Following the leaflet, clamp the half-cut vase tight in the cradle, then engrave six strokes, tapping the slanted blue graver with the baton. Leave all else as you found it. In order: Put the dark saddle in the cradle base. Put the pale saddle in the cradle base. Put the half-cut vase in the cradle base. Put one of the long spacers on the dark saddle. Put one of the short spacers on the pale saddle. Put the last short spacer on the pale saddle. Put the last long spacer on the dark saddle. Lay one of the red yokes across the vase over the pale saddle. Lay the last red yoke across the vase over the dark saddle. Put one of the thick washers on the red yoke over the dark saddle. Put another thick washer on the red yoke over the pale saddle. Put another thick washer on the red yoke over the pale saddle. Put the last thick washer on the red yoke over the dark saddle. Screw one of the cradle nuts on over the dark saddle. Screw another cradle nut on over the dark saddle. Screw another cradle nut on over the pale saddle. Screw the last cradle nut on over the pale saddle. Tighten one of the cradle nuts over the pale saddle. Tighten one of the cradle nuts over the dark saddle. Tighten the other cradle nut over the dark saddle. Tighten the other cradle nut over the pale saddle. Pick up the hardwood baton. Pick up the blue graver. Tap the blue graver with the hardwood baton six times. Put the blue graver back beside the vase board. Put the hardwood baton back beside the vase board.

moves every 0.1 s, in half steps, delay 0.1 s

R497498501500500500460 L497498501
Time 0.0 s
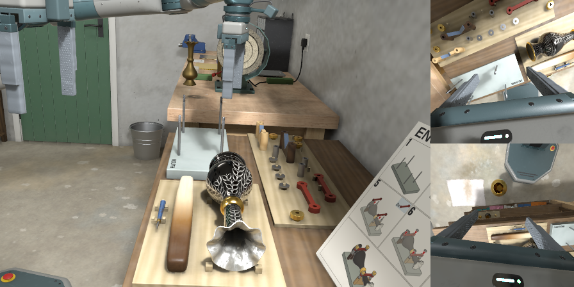C519 R430546414500600500522500598128e384492344 L511557509500600500478500403128e466499581

R508500501500508500460 L486496510
R525506495500520500460 L467494525
R540510494500534500460 L441490544
R547512492500540500465 L419486562
R551512492498544499500 L404482574
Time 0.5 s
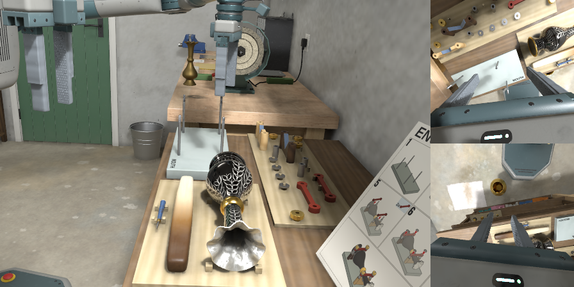C519 R437548412499600500540500592040e386493345 L501556516500600500478500403128e463499590

R552512490498544499500 L394480581e456492601
R554514490499544497500 L391480582
R554514488501544498500e525502514 L391482582
R554514488501546498500 L392482580
R554512488501546498500 L392480580
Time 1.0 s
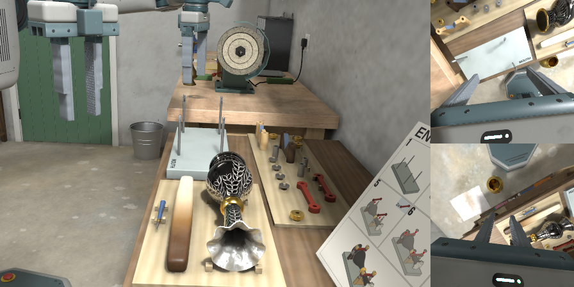C519 R447551410499600500566500575040e391494348 L481552532501600500478500403128e453498612

R554514490499544497500 L391480582
R552512488498544499500 L391480582
R552514488498544499500 L391482582
R554512488501544498500 L392482580
R554514488501544498500 L400482573
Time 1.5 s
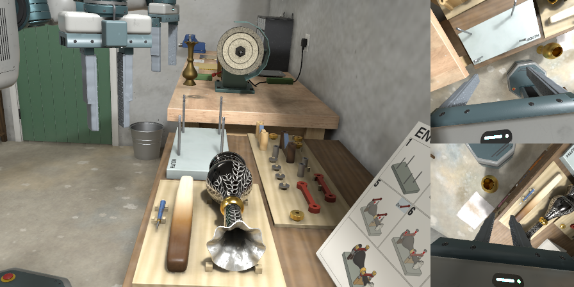C519 R460554408499600500587501549040e397495351 L459549549501600500478500403128e438498631

R552514488501544498500 L411484566
R552514488498546499500e529498522 L428488552
R552514488499546497500 L445490539
R554512488499544497500 L465492524
R554512488499544497500 L481494513
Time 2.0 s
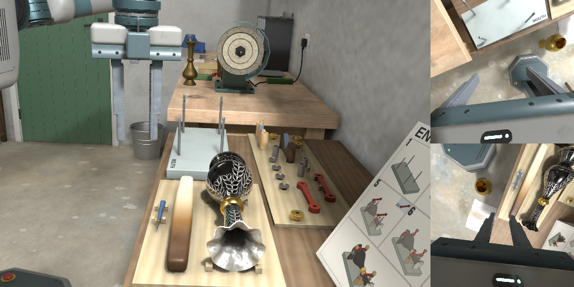C519 R473558405500600500599500514040e402495356 L444546561501600500478500403128e426499641

R552514488500544500500
R552514488500544500500
R552514488501544498500
R552512488499544497500 L496498499
R552512488499544497500
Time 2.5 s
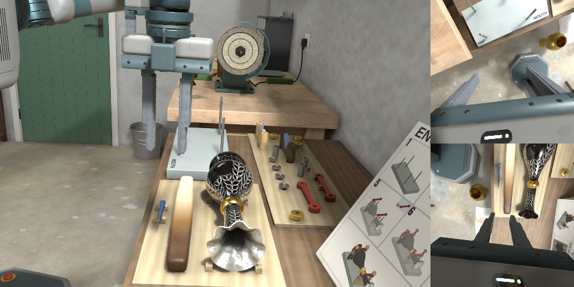C519 R485561402499600500598501481040e409497361 L443546561500600500478500403128e425499641

R552512488499544497500
R550512489499542497500
R544512489501536498500
R530508493500526500500
hold
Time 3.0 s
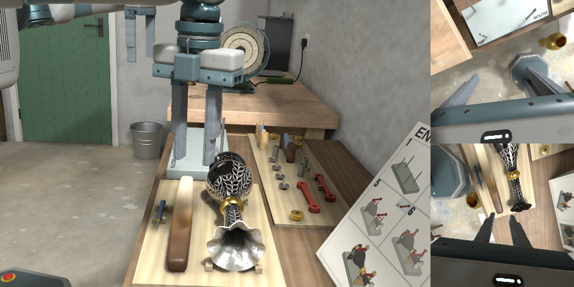C519 R494563400500600500590501456040e415498367 L443546561500600500478500403128e425499641

hold
hold
hold
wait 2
R496496499 L496498499
hold
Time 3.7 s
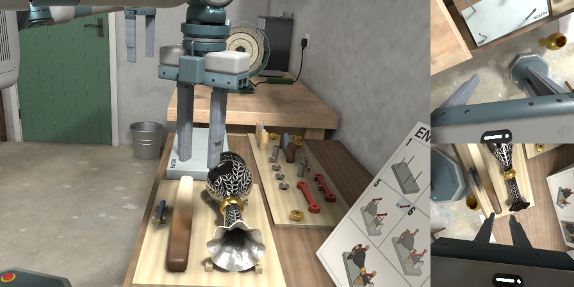C519 R495563400500600500589500455040e416498368 L443546561500600500478500403128e425499641

L496496499
R496498499
hold
hold
B501501501
B504506509
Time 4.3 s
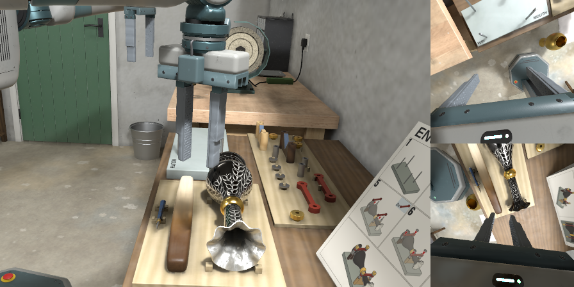C519 R495563401500600500589500455040e416498368 L443546561500600500478500402128e425499642

B511516522
B518527536
B525537548
B529545559
R499496504498500499500 B532550566
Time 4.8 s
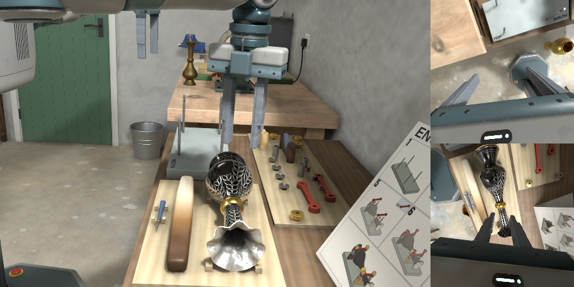C519 R521564439500600500595501468040e448498395 L447546590500600500492500400128e417499667

B533553570
R492494498 B534553570
B532551568
B529547562
B525540553
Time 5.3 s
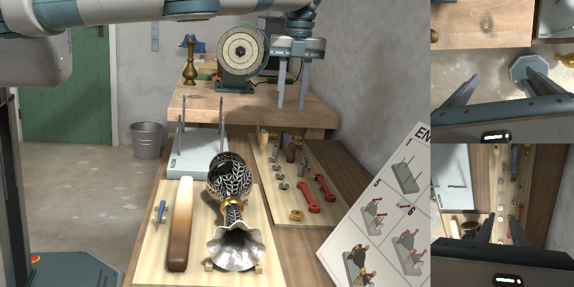C519 R552564513500600500600500493040e492498452 L442546641500600500518500402128e394499708

B520530542
B514520528
B507509513
hold
hold
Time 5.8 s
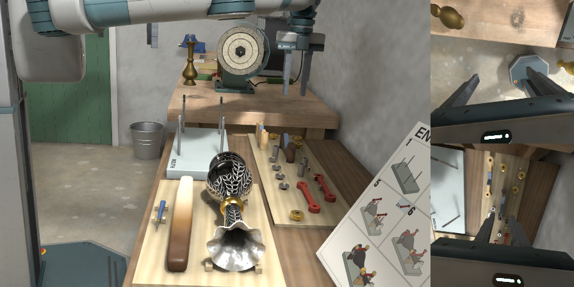C519 R558563540500600499600500502040e504498473 L437546658500600500526500404128e384499720

hold
hold
hold
hold
hold
